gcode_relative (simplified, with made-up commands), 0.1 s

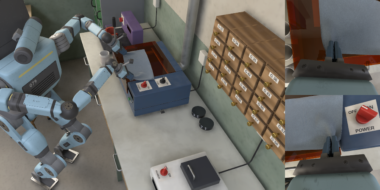R 550 353 1074, 52 48 -71, 68 -73 0, 3. L 378 574 1074, 57 36 -74, 54 -84 0, 2. Camera 1220 -836 2205, -32 65 -69, 90 45 1

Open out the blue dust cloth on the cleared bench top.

T1 G91 G1 X0.5 Y0.0 Z2.1 A0.0 B0.0 C0.0 S6.1
T2 G91 G1 X1.5 Y0.6 Z1.9 A0.0 B0.0 C0.0 S1.6
